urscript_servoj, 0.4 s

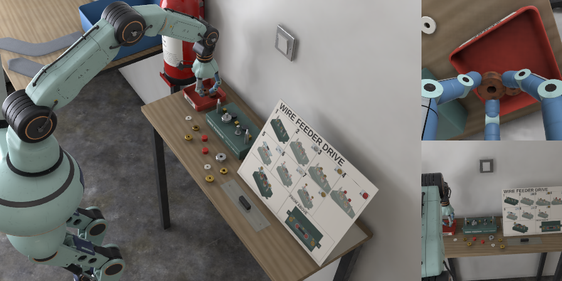R joints -11 49 69 -3 54 -21, 599 118 61, 0 -1 -100, 83 56 -1, 27, tips 0 -22 146, 19 10 146, -18 11 147. Torso joints 269. Base. Camera -75 -1178 1361, 32 60 -73, 88 -47 1
servoj([-0.1928, 0.8580, 1.1978, -0.0479, 0.9485, -0.3726])
rq_move(206)
set_thumb([0.000, -0.022, 0.146])
set_index([0.019, 0.010, 0.146])
set_middle([-0.018, 0.011, 0.147])
set_torso([0.269])
set_base([0.000, 0.000, 0.0000])

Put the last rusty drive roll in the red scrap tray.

servoj([-0.1883, 0.9129, 1.2013, -0.0407, 0.8846, -0.3880])
rq_move(233)
set_thumb([0.000, -0.009, 0.141])
set_index([0.002, 0.003, 0.138])
set_middle([-0.001, 0.000, 0.138])
